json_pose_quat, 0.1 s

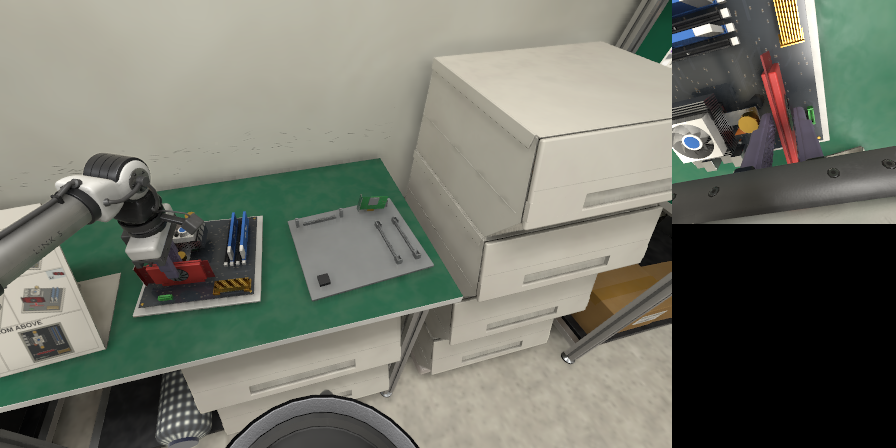R 652 276 82, 0 1 -100, -100 -3 0, 22. Base. Camera 250 -8 596, 69 -7 -72, -10 -99 0
{"arm": {"position": [0.652, 0.276, 0.082], "rotation": [0.004, -0.719, 0.695, 0.004], "gripper": 0.022}, "base": [0.000, 0.000, 0.000]}

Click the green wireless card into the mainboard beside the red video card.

{"arm": {"position": [0.655, 0.270, 0.106], "rotation": [0.006, -0.733, 0.680, 0.005]}}
